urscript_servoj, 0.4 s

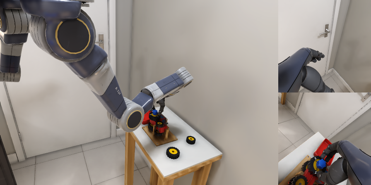R joints 2 37 -2 61 38 -94 -82, 535 -106 127, 0 0 -100, 8 100 0, 32, tips 14 24 124, 24 71 125, 6 70 125, -10 41 60, -22 40 54. L joints 100 40 -21 132 68 -109 48, 307 420 435, 55 -35 -76, -58 -81 -5, 96, tips 15 12 123, 21 -106 124, 4 -106 125, -13 -107 122, -28 -104 102. Torso joints 608. Base. Camera -68 -589 579, 64 64 -42, 73 -69 5
servoj([0.0395, 0.6427, -0.0322, 1.0616, 0.6621, -1.6339, -1.4348]) # right
rq_move(170) # right
set_thumb([0.014, 0.024, 0.124]) # right
set_index([0.024, 0.071, 0.125]) # right
set_middle([0.006, 0.070, 0.125]) # right
set_ring([-0.010, 0.041, 0.060]) # right
set_little([-0.022, 0.040, 0.054]) # right
servoj([1.7396, 0.6985, -0.3683, 2.3101, 1.1798, -1.9046, 0.8457]) # left
rq_move(0) # left
set_thumb([0.015, 0.012, 0.123]) # left
set_index([0.021, -0.106, 0.124]) # left
set_middle([0.004, -0.106, 0.125]) # left
set_ring([-0.013, -0.107, 0.122]) # left
set_little([-0.028, -0.104, 0.102]) # left
set_torso([0.608])
set_base([0.000, 0.000, 0.0000])

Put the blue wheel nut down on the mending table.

servoj([-0.0943, 0.3471, 0.0372, 1.4814, 0.3250, -1.2747, -0.5687]) # right
rq_move(166) # right
set_thumb([0.015, 0.022, 0.124]) # right
set_index([0.023, 0.071, 0.125]) # right
set_middle([0.006, 0.071, 0.125]) # right
set_ring([-0.010, 0.041, 0.064]) # right
set_little([-0.022, 0.040, 0.057]) # right
servoj([1.7378, 0.6980, -0.3703, 2.3101, 1.1765, -1.9033, 0.8463]) # left
set_base([0.000, 0.000, 0.0002])
